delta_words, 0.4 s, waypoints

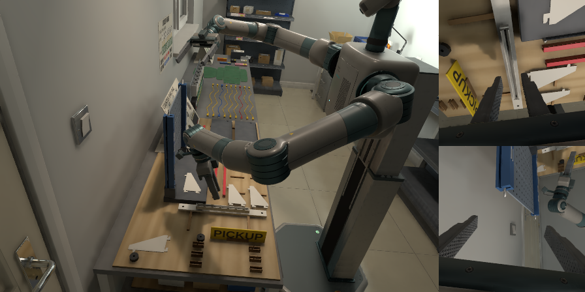R -98 361 1270, -39 47 -79, 86 -13 -50, 126. L 42 749 863, 34 94 -2, 4 0 100, 35. Base. Camera 861, 4 53 85, 100 -7 0

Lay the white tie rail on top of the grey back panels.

R right 0 L right 27 down 71 near 2 tipaway 0 B500500500
